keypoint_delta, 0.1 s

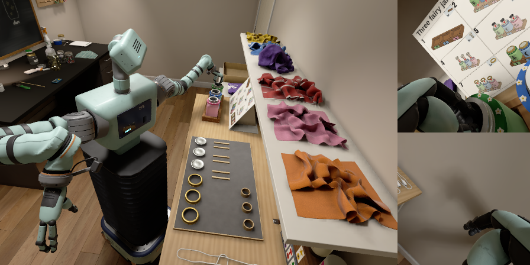R -288 533 289, 0 100 0, -9 0 -100, 81, tips 13 -10 103, 18 89 104, 3 90 105. L 195 705 1523, 3 100 3, -99 4 -17, 5, tips 12 -26 104, 20 -44 106, 4 -44 105. Base. Camera 852, 4 61 79, 100 -7 0

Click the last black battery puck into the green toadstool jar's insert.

R503498503500501500500500500 L502524504499499496488501494t501490497i498506498m500504497 B500500500
